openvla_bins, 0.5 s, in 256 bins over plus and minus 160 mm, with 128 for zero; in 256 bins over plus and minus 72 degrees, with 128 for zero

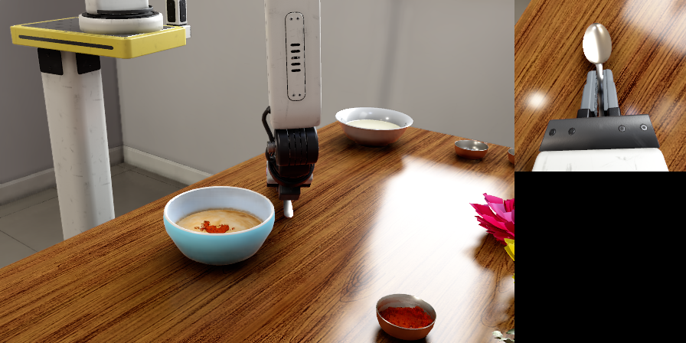R 48 24 944, -3 32 95, 100 1 3, 7. Camera 404, 1 -93 -38

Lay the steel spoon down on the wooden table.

128 132 130 128 128 128 0
